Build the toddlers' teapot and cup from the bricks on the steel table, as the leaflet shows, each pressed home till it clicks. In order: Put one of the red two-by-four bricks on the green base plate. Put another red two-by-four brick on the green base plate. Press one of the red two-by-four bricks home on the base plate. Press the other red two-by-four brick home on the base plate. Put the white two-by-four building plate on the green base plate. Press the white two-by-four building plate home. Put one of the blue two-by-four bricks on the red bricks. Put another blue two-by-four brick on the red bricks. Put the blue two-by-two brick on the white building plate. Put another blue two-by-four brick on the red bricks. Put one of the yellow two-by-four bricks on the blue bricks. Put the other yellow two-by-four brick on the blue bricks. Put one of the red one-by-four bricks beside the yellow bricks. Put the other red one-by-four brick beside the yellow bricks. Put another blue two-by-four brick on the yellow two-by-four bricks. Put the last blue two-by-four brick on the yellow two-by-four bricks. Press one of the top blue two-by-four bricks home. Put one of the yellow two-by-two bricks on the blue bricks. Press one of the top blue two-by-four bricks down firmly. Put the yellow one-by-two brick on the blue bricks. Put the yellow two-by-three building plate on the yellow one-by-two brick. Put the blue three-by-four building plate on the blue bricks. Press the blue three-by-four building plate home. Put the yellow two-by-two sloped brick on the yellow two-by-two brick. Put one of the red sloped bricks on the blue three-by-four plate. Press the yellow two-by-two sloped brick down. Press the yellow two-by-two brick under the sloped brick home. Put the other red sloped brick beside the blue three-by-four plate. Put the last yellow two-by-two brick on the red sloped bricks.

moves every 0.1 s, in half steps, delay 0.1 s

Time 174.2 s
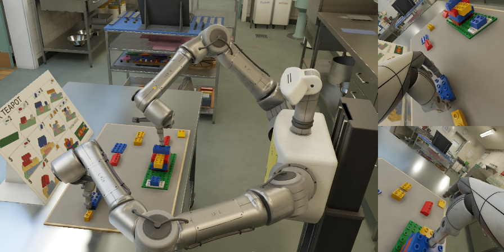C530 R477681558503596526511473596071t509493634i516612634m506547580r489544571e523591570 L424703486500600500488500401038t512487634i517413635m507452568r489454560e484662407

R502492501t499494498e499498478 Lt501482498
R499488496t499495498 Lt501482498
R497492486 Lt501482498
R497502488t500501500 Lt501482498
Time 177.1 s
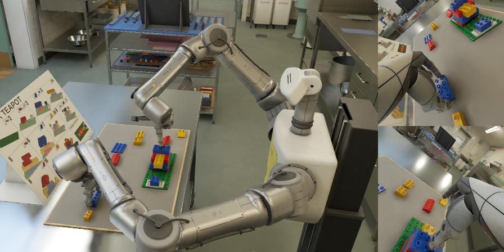C530 R476681557504598521510479597068t509494633i516608635m506547580r489544571e523591572 L424699487500600500496500400038t512487634i516413636m507452568r489454560e485660405

R473478535503450495500t502511500i500490500 L556426545500446502500t501482498
R462488542501444494500t502510500i500490500 L567446556500444502500t501482498
R455498545498442492500t502510500i500490500 L570470564502444500500t501482498
R453500546496440493500t502511500i500490500e519500563 L573486567502444500500t501482498
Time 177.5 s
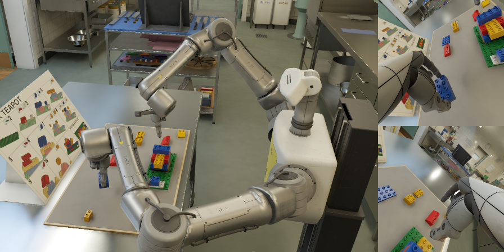C530 R470677563501598522479479595046t512509634i516594636m506547580r489544571e528588579 L434685495500600499532499405038t512487634i516413636m507452568r489454560e488649399

R455502545495440495500t502510500i500490500e523502573 L575494567502446500500t501482498
R455504545493440496500t500498500i500499500e525512582 L578496568500446500500t501482498
R458512547490440494500t500506499i501491499m500500498r500500499e525524589 L578498568500444500500t501482498
R457520545488440494500t500497500i500498500m500499500r500500501e523534591 L576500569500444500500t501482498
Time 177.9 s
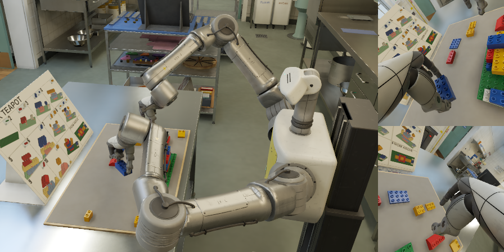C530 R460677572498598518440484579030t513519634i516584636m506547580r489544571e533589594 L449683509500600500566500425038t512487634i516413636m507452568r489454560e486645404

R464532539488440494500t500502500i499496500r500500501e521544590 L576500569500444500500t501482498
R471544534488440494500m500500501e518554586 L578500568500444498500t501482498
R479552525486440495500t501512499i501488498m500500498r500500498e515560583 L573498565500448498500t501482498
R486556518485440495500t500501500i500499500m500501500r500500499e514566579 L567498558500452500500t501482498
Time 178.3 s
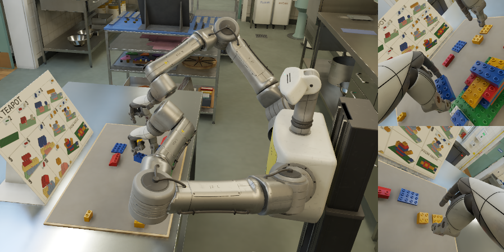C530 R452684579498599511412494547028t513519634i516580635m506546580r489544572e537597611 L464683523500600500591500458038t512487634i516413636m507452568r489454560e480641422

R491552512485448497500t500499500i500501500e509562566 L554504545498460500500t501482498
R496544507487460499500t499497501i499505501r500500501e506556552 L538512530498472499500t501482498
R500528502492476500500m500500501 L520512514500484498500t501482498e501488541
R501512498494490499500t500501500 L507506503500492500500t501482498
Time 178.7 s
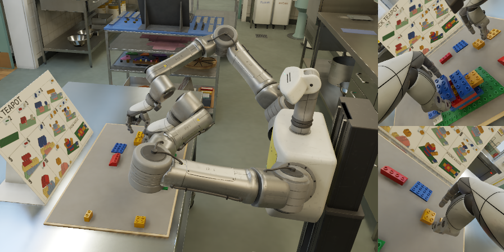C530 R449695582500600502401500512025t514522634i516578635m507547580r489544571e539608624 L475684533500600500599500485038t512487634i516413636m507452568r489454560e477637442

R501498498496498501500 Lt501482498
Lt501482498
Lt501482498
Lt501482498
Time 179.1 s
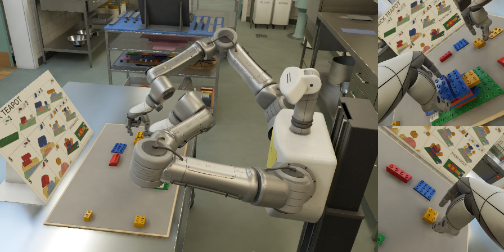C530 R449697582500600500400500508024t514523634i516579636m507547580r489544571e540610626 L476685534500600500599500489038t512487634i516413636m507452568r489454560e478635444

R501498498 Lt501482498
R501496494 L503500495t501482498
L503500493t501482498
Lt501482498
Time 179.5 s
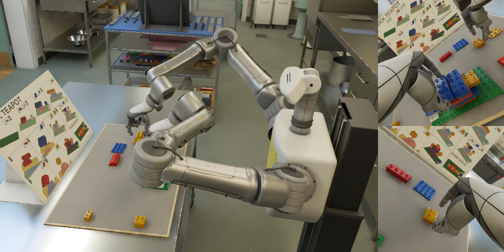C530 R449697582500600499400500508024t514523634i516579636m507547580r489544571e540610626 L476685534500600500599500489038t512487634i516413636m507452568r489454560e478635444

Lt501482498
Lt501482498
R504502499 L502498500t500482498
R504516499502500500500 L503500503t500482498
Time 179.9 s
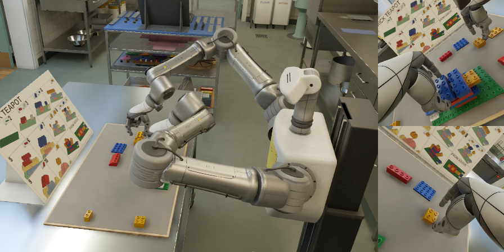C530 R449697582500600499400500508024t514523634i516579636m507547580r489544571e540610626 L476685533500600500599500489038t512487634i516413636m507452568r489454560e478636444

R503528497 L503500505500502500500t500482498
R501530498 L503502503t500482498
R501524498 L502502500t500482498i502518498
R503512497500500502500 L501504498t500482498
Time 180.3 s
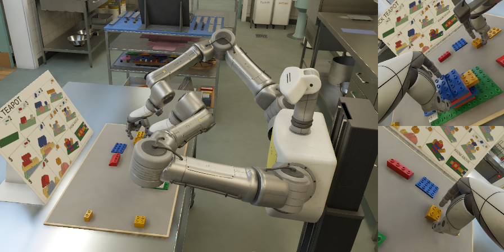C530 R449702582501600500400501508024t514523634i516579636m507547580r489544571e538612626 L476686535500600500599500488038t512487634i516413636m507452568r489454560e478636445

R503502497 L501504498t500482498
Lt500482498
Lt500482498
Lt500482498
Lt500482498
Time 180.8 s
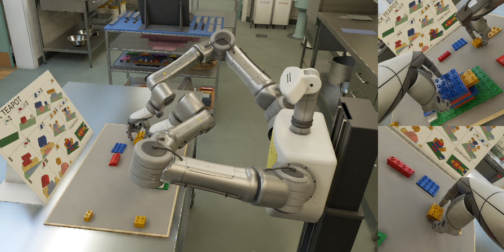C530 R450704582500600500400500508024t514523634i516579636m507547580r489544571e537612626 L476686535500600500599500488038t512487634i517413636m507452568r489454560e477636445

Rt500502500i500497500 L501504498t501477496i502523496
Rt501505500i500494500 L501510498t502468494i503532493
Ri500494500 L501518498t502467493i503533492
Rt501504500i500494500 L501524498t502466493i503533492
Rt501503500i500495499 L501528498t502466493i503533492
